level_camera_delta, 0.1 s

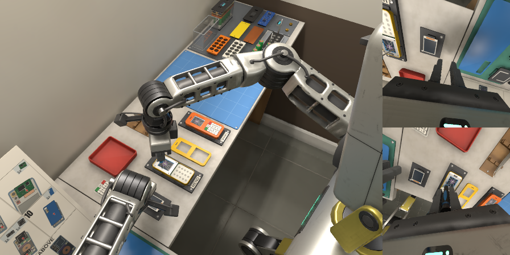R -63 647 412, -1 100 0, -18 0 98, 16. L -117 698 272, -11 98 18, -47 11 -88, 20. Base. Camera 759, 2 79 61, 100 -3 0

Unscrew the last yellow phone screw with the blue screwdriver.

R504500499500558500484 L500500500 B500500500
